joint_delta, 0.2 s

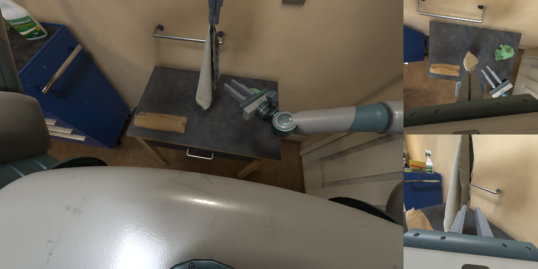R joints 73 46 -116 131 140 48 -73, 562 -40 999, 70 69 -18, 70 -71 0, 26. L joints 123 19 -104 97 115 -85 87, 580 46 1229, 8 3 -100, 26 -97 -1, 2. Torso joints 768. Base. Camera 115 8 1470, 41 6 -91, 15 -99 0

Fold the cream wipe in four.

L500500500500500500500501 B500500500
